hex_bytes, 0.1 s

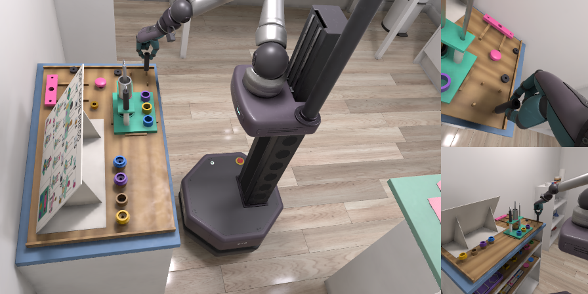R -110 1003 1140, 0 100 0, -100 0 -2, 5, tips 15 31 124, 16 59 125, 6 44 68, -10 40 60, -21 40 54. Base. Camera 1116, 14 79 59, 98 -17 0

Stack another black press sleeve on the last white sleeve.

8388146EA800800800FFF800800800800800800800800800800800800800800800800800800
